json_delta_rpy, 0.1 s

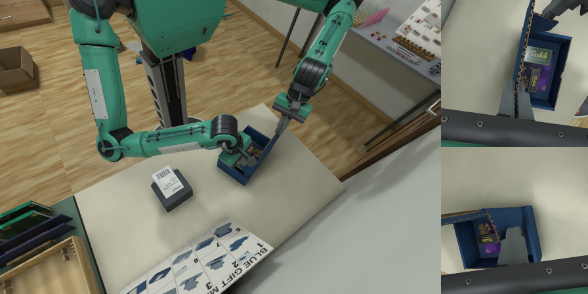R 580 -61 984, 24 34 -91, 21 -93 -30, 0. L 582 88 1064, 13 -25 -96, -96 -28 -6, 2. Base. Camera 749 -365 1613, -36 37 -86, 61 79 9

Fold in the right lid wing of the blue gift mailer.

{"right": {"position": {"x": -2.2, "y": 13.8, "z": -0.2}, "rotation": {"roll": -1.1, "pitch": -3.8, "yaw": 0.7}}, "left": {"grip": 0.00}}
